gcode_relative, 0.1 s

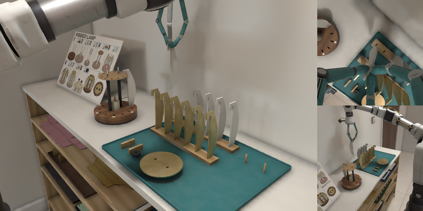R 644 -37 303, 0 0 -100, 24 -97 0, 1, tips 0 -8 199, 5 4 198, -4 4 199. Base. Camera 59 -779 478, 54 75 -39, 81 -58 -1

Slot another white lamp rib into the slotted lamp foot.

G91 G1 X-6.6 Y22.2 Z11.5 A0.0 B0.0 C2.8 S2.5
